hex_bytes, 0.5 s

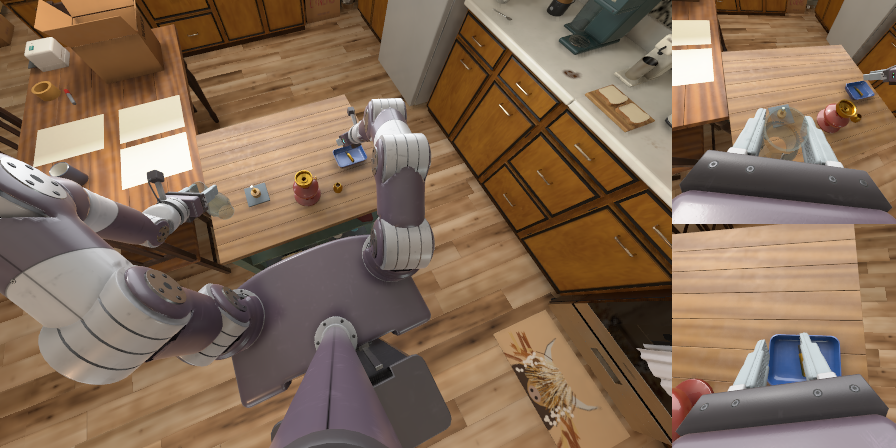R 36 796 711, -33 79 52, 84 0 54, 44. L -394 587 336, 4 62 79, 100 -1 -5, 50. Base. Camera 925, 0 93 36, 100 0 0

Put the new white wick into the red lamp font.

9752416CC9B08BA63C86E7FE7FD7FD800800800867800800800
